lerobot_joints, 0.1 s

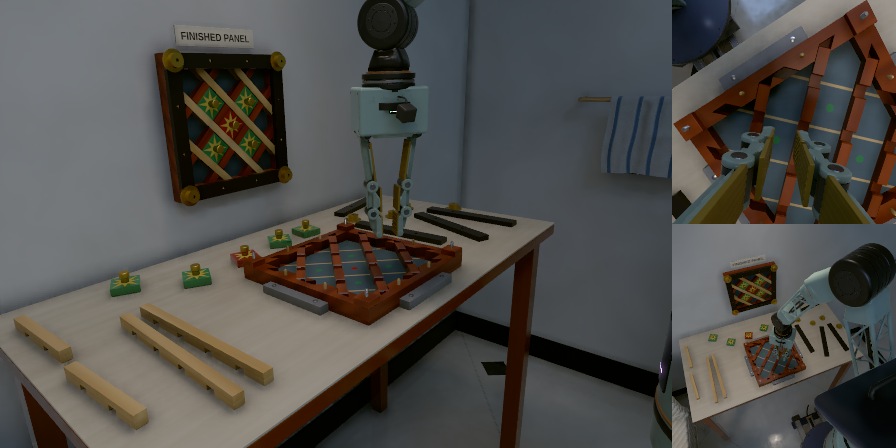R joints -20 25 127 -1 27 60, 574 192 106, 1 0 -100, 64 77 0, 25. Torso joints 23. Base. Camera 92 876 359, 64 -71 -29, -75 -66 -3
{"j1.pos": -19.7, "j2.pos": 25.2, "j3.pos": 127.2, "j4.pos": -0.9, "j5.pos": 27.2, "j6.pos": 60.2, "grip.pos": 14, "t1.pos": 23.1, "forward.pos": 0.0, "left.pos": 0.0, "turn_left.pos": 0.0}

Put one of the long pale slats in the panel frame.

{"j1.pos": -24.0, "j2.pos": 26.9, "j3.pos": 123.4, "j4.pos": -0.1, "j5.pos": 29.7, "j6.pos": 57.9, "grip.pos": 14, "t1.pos": 23.0, "forward.pos": 0.0, "left.pos": 0.0, "turn_left.pos": 0.0}
